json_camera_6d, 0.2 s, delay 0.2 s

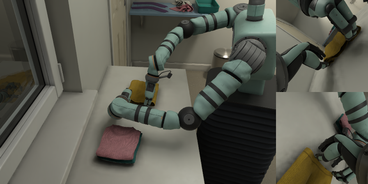R 47 51 1152, -14 60 79, -24 75 -62, 17, tips 13 24 105, 18 54 105, 3 54 105. L -51 34 1170, -2 30 95, -22 93 -30, 17, tips 13 -25 104, 18 -54 105, 4 -55 106. Base. Camera 1542, 1 -82 -58
{"right": {"position": [0.047, 0.051, 1.152], "rotation": [0.959, 0.281, -0.039, -0.245, 0.749, -0.616], "gripper": 0.017, "thumb": [0.013, 0.024, 0.105], "index": [0.018, 0.054, 0.105], "middle": [0.003, 0.054, 0.105]}, "left": {"position": [-0.051, 0.034, 1.170], "rotation": [0.975, 0.218, -0.048, -0.223, 0.928, -0.300], "gripper": 0.017, "thumb": [0.013, -0.025, 0.104], "index": [0.018, -0.054, 0.105], "middle": [0.004, -0.055, 0.106]}, "base": [0.000, 0.000, 0.000]}

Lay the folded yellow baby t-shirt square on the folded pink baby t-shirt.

{"right": {"position": [0.047, 0.033, 1.138], "rotation": [0.957, 0.288, -0.041, -0.247, 0.730, -0.638], "gripper": 0.019, "thumb": [0.013, 0.024, 0.105], "index": [0.017, 0.055, 0.105], "middle": [0.003, 0.055, 0.105]}, "left": {"position": [-0.051, 0.017, 1.155], "rotation": [0.971, 0.236, -0.044, -0.235, 0.898, -0.372], "gripper": 0.018, "thumb": [0.013, -0.024, 0.105], "index": [0.018, -0.055, 0.105], "middle": [0.004, -0.055, 0.106]}, "base": [0.000, 0.000, 0.000]}
